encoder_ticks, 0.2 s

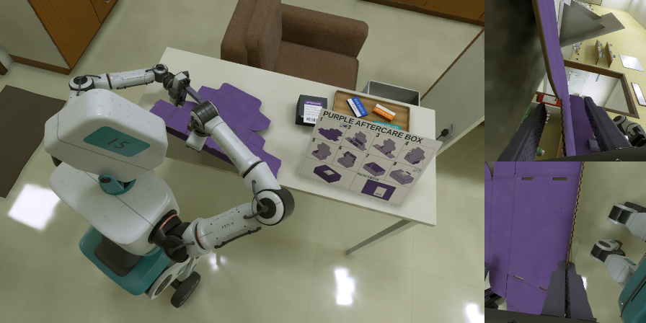R joints 138 35 -102 114 -49 77 -27, 345 -63 199, 9 22 -97, -97 -20 -13, 3. L joints 73 46 -83 77 -11 66 14, 501 56 106, -13 -99 -7, 35 -11 93, 60. Torso joints 273. Base. Camera -35 -457 1165, 38 22 -90, 59 -81 5
3621,2450,891,3344,1488,2928,1737,3,2876,2566,1100,2924,1919,2797,2207,60,273,0,0,2048

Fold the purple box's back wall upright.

3621,2451,891,3343,1488,2928,1737,0,2876,2566,1100,2924,1919,2797,2207,20,273,0,0,2048
